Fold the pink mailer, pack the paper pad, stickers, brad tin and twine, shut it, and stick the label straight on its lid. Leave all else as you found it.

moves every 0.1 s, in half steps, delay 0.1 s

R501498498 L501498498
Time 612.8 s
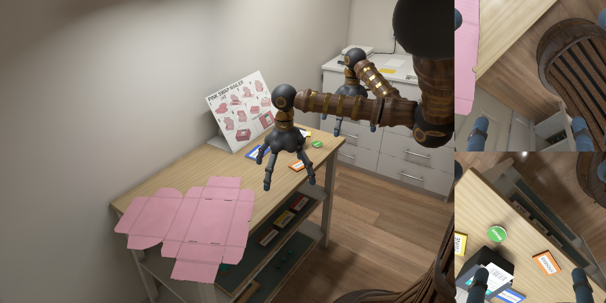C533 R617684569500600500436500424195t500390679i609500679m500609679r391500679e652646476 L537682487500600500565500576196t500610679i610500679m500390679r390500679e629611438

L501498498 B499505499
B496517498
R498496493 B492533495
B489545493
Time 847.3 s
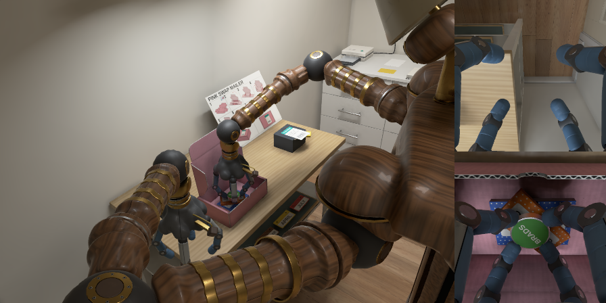C533 R488713498498600502400498491046t500466679i534500679m500533680r467500680e577609544 L460680401500600500506500400093t500556679i556500679m500444679r444500679e463589299

Rt500498499i502500499m500501499r499500499
Rt500498499i502500499m500502499r498500499
Rt500497500i503500500m500503500r497500500
Rt500492500i508500500m500510500r490500500
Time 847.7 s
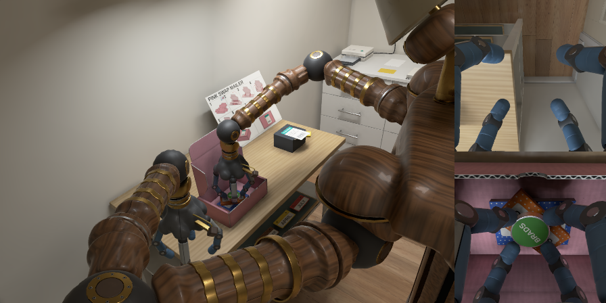C533 R488713498498600502400498491051t500463678i536500678m500535679r465500679e577609544 L461680401500600500506500400093t500556679i556500679m500444679r444500679e463589299

Ri508500501m500510500r490500500
Rt500495500
Rr497500500
R504482499501500501500m500501500r499500500
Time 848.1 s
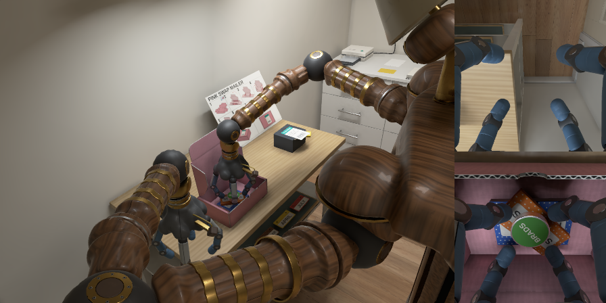C533 R488713498498600502400498491068t500456679i544500679m500544679r456500679e577609544 L461680401500600500506500400093t500556679i556500679m500444679r444500679e463589299

R509450495504500504500
R516424491504500504500e520450501
R525414489e521446500
R541426483e531452505
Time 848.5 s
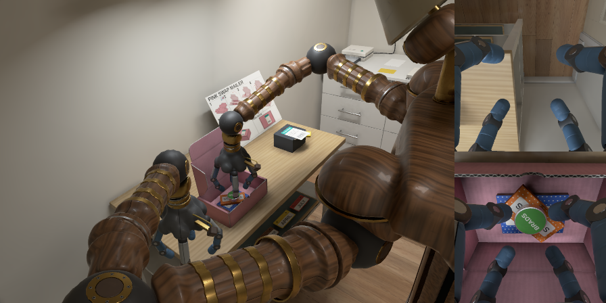C533 R491699496495600505401495491068t500456679i544500679m500544679r456500679e581599544 L461680401500600500506500400093t500556679i556500679m500444679r444500679e463589299

R562450477500502500500e542462511
R579470475e546470513
R587478471e550472514
R584484495t500494500i506500500m500505500r495500500e558480518
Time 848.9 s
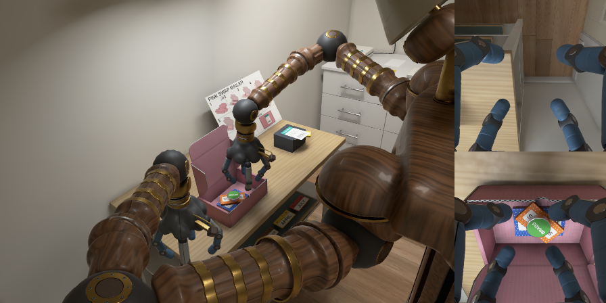C533 R507691491494600505401495492068t500456679i544500679m500544679r456500679e591590546 L461680401500600500506500400093t500556679i556500679m500444679r444500679e463589299

R575492540t500489500i511500500m500511500r489500500e579490526
R570496574e595498529
R570498582t500494500e598504526
R570498582e598500520
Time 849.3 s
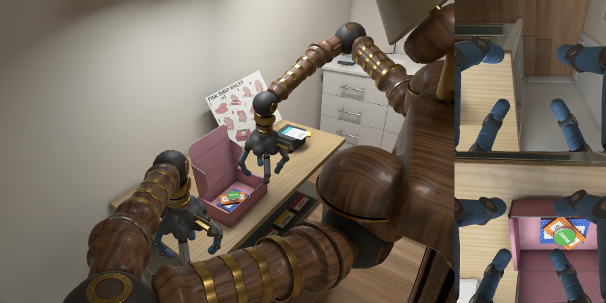C533 R522689503494600505400495492089t500446679i554500679m500554679r446500679e611589552 L461680401500600500506500400093t500556679i556500679m500444679r444500679e463589299

R569498581e597498513
R567498579e596500509
R567498579e595502504
R569498581e594502500
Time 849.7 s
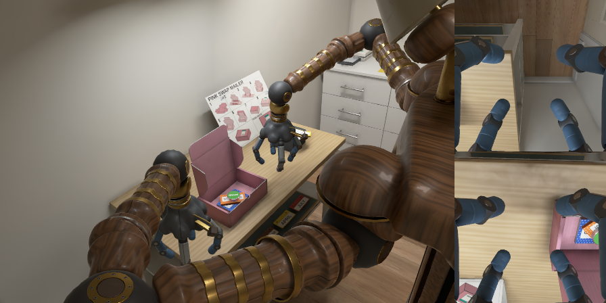C533 R537689521494600504401495491090t500445679i555500679m500555679r445500679e634588554 L461680401500600500506500400093t500556679i556500679m500444679r444500679e463589299

R567498582500500500500e588504494
R564498582500498500500e581506492
R560498583501496499500e573508492
R555500587501494499500e561512491
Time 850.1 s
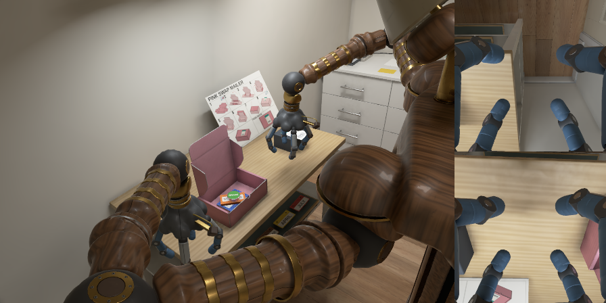C533 R550689539494600504401495490090t500445679i555500679m500555679r445500679e654589552 L461680401500600500506500400093t500556679i556500679m500444679r444500679e463589299

R551502591500494497500e552514492
R548502591500492497500e544514493
R545502594500488497500e536518495
R542502596500488497500e527520497
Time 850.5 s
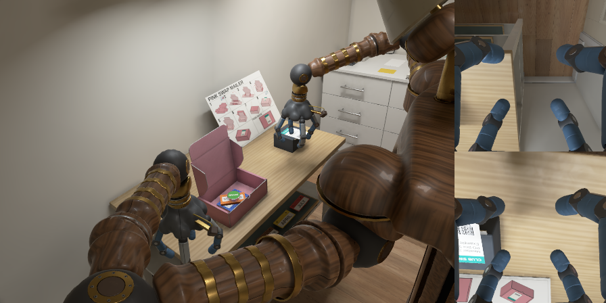C533 R561689559496600502402496482090t500445679i555500679m500555679r445500679e665593550 L461680401500600500506500400093t500556679i556500679m500444679r444500679e463589299

R541502595500488497500e518520500
R540504593500488497500e514520501
R541504595500488497500e505520503
R539502596501488499500e505520503
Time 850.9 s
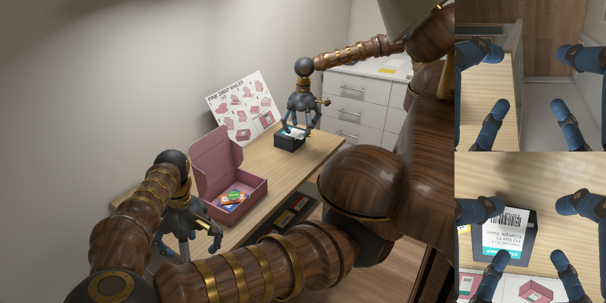C533 R570690581497600501404497473090t500445679i555500679m500555679r445500679e669597550 L461680401500600500506500400093t500556679i556500679m500444679r444500679e463589299

R538502594501488499500e495520507
R540502593502488496500e491522508
R538502594502488496500e487522509
R538502594501488499500e481522512
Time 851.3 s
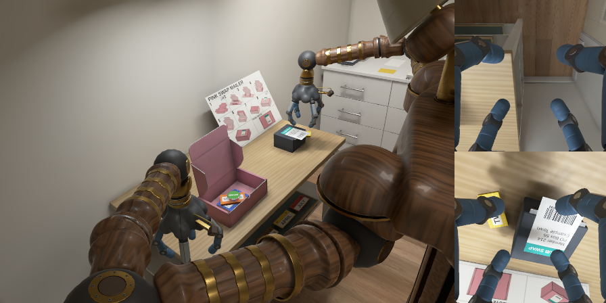C533 R578691602499600500407499464090t500445679i555500679m500555679r445500679e669602551 L461680401500600500506500400093t500556679i556500679m500444679r444500679e463589299

R538502594501488499500e477522513
R531502571503490497500e474516513
R512500532
R503498503
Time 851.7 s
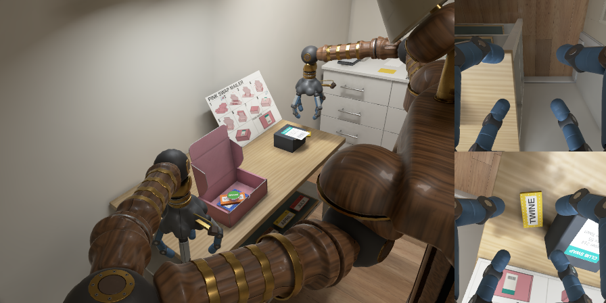C533 R585692617500600499409499458090t500445679i555500679m500555679r445500679e666606553 L461680402500600500506500400093t500556679i556500679m500444679r444500679e463589299

hold
R500496497500500500500
hold
hold
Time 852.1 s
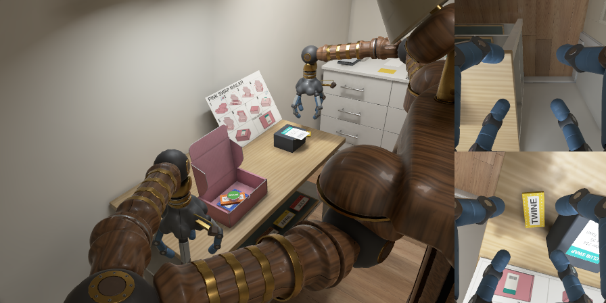C533 R585692617500600500410500457090t500445679i555500679m500555679r445500679e666605553 L461680401500600500506500400093t500556679i556500679m500444679r444500679e463589299

R468502518502500506500
R435502538504498510500
R423506546505496512500e433530521
R425506548506496513500e434526519
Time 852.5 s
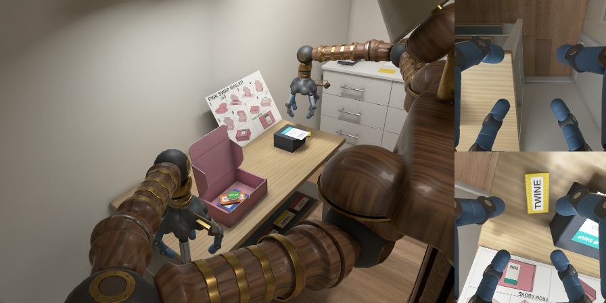C533 R573693624494600501410495456090t500445679i555500679m500555679r445500679e657610556 L461680401500600500506500400093t500556679i556500679m500444679r444500679e463589299

R428508545505498514500e434528516
R435518541506498513500
R459548526505498509500
R484576509
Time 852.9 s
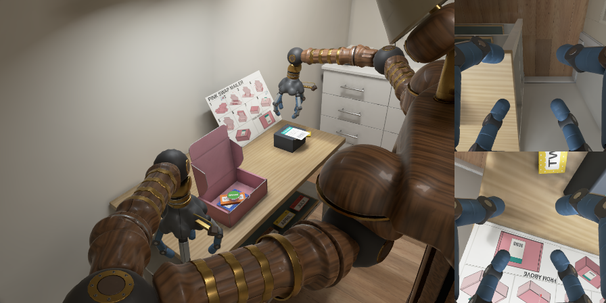C533 R560699633486599503412488454090t500445679i555500679m500555679r445500679e645618559 L461680401500600500506500400093t500556679i556500679m500444679r444500679e463589299

R499584501e490548501
R501574499e492538499
R503556497e490532501
R502540496e490526501
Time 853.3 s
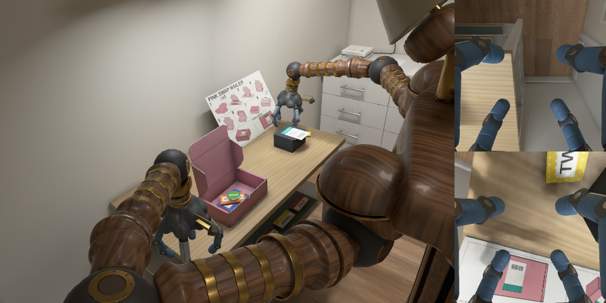C533 R560715633485599503412488454090t500445679i555500679m500555679r445500679e644626559 L461680401500600500506500400093t500556679i556500679m500444679r444500679e463589299

R502520496
hold
hold
hold
hold
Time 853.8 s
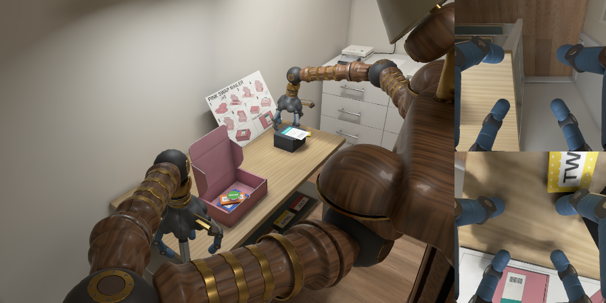C533 R560718633485599504412488454090t500445679i555500679m500555679r445500679e644628559 L461680401500600500506500400093t500556679i556500679m500444679r444500679e463589299

hold
R499496496
hold
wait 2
R517498495500506500500
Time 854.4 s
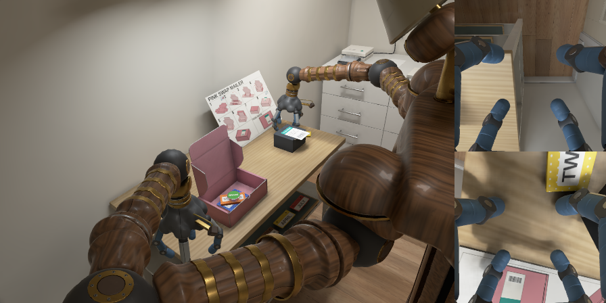C533 R560718633485599504412488454090t500445679i555500679m500555679r445500679e644628559 L461680401500600500506500400093t500556679i556500679m500444679r444500679e463589299

R536498492500512500500
R545496490500514500500
R543498489500514500500
R542498490500514500500e536494492
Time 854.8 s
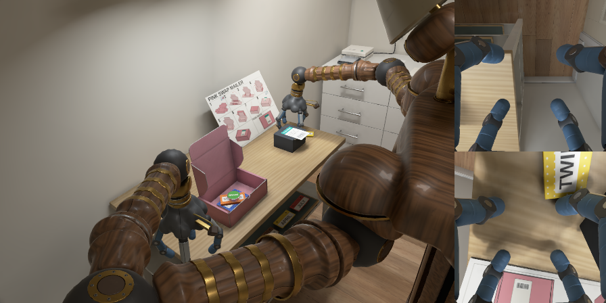C533 R568718631486599506408489463090t500445679i555500679m500555679r445500679e653627558 L461680401500600500506500400093t500556679i556500679m500444679r444500679e463589299

R542498490500514500500e534488494
R542498490500514500500
R540496491500512500500
R526498493
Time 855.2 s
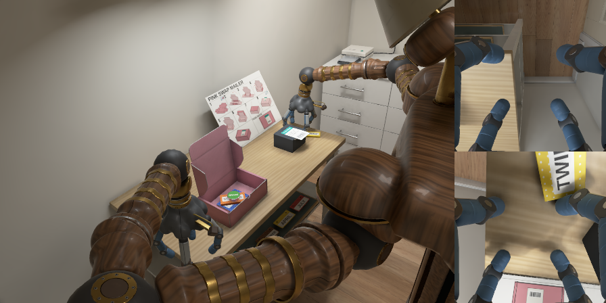C533 R577718630486599508404489473090t500445679i555500679m500555679r445500679e662624556 L461680401500600500506500400093t500556679i556500679m500444679r444500679e463590299

R509500495500502500500
hold
hold
R494474500
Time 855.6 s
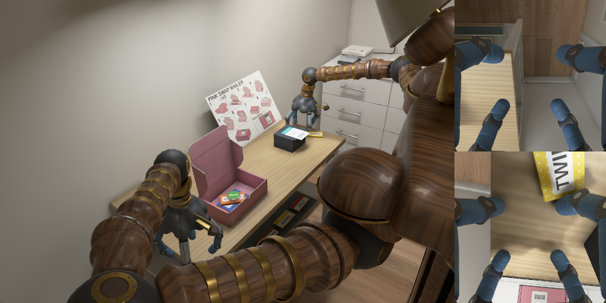C533 R578718630486599508404489474090t500445679i555500679m500555679r445500679e663624555 L461680401500600500506500400093t500556679i556500679m500444679r444500679e463590299

R490450501
R492432499
R499422499e494458500
R503418497e496454498
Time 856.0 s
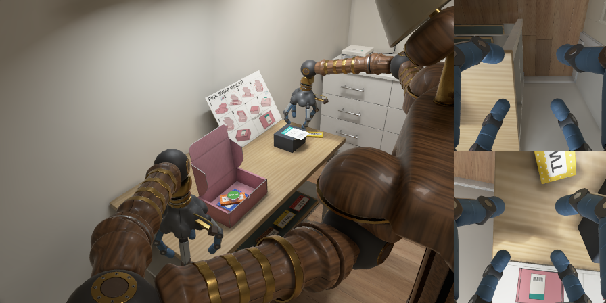C533 R576705630486599508404489474090t500445679i555500679m500555679r445500679e663618555 L461680402500600500506500400093t500556679i556500679m500444679r444500679e463590299

R505422493499502501500e500462497
R520452477496514498500e509468495
R535482461493528493500
R540496451492534491500
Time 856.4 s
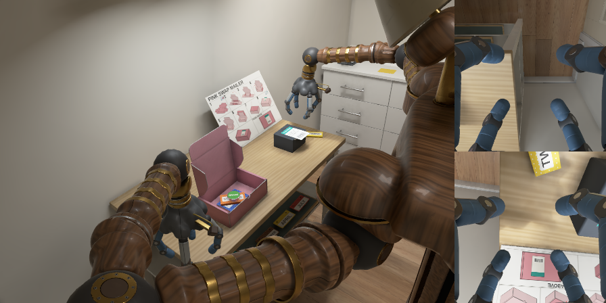C533 R580695626489599507402490484090t500445679i555500679m500555679r445500679e666609553 L461680401500600500506500400093t500556679i556500679m500444679r444500679e463590299

R541496450492536494500
R541496450492536494500e525480489
R543498452492536491500e521474487
R541498453492534491500e516474488
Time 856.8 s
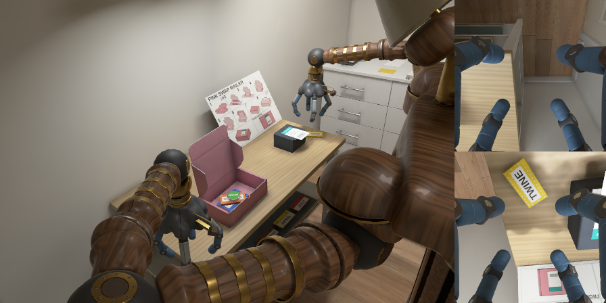C533 R590694615496600504401496512090t500445679i555500679m500555679r445500679e674604549 L461680401500600500506500400093t500556679i556500679m500444679r444500679e463589299

R538498456492532494500
R525496470493520495500
hold
hold
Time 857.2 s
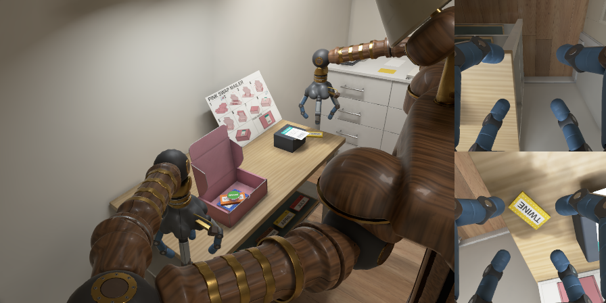C533 R595694609500600500404500528090t500445679i555500679m500555679r445500679e677601547 L461680401500600500506500400093t500556679i556500679m500444679r444500679e463590299

hold
R500498497
hold
R498518504501498501500
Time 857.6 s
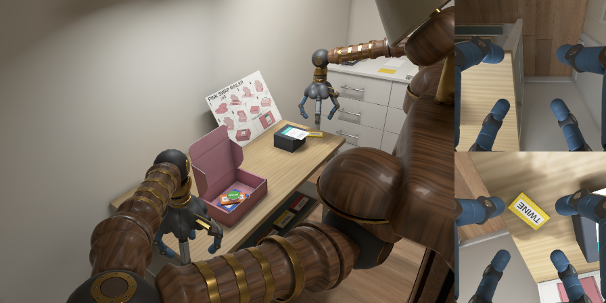C533 R595694609500600500404500527090t500445679i555500679m500555679r445500679e677601547 L461680401500600500506500400093t500556679i556500679m500444679r444500679e463590299

R493558519501494501500
R491588524500492500500e472556522
R495596515e472552519
R498582504
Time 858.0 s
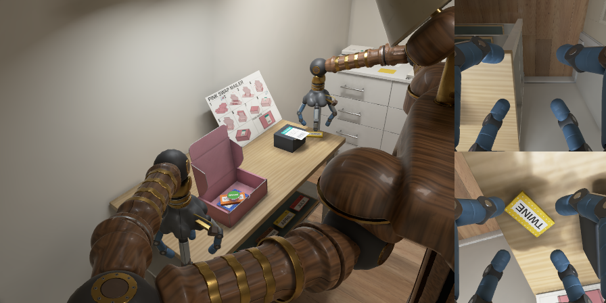C533 R593711613500600499403500523090t500445679i555500679m500555679r445500679e672611551 L461680402500600500506500400093t500556679i556500679m500444679r444500679e463590299

R501560499
R500532497
R500512497
hold
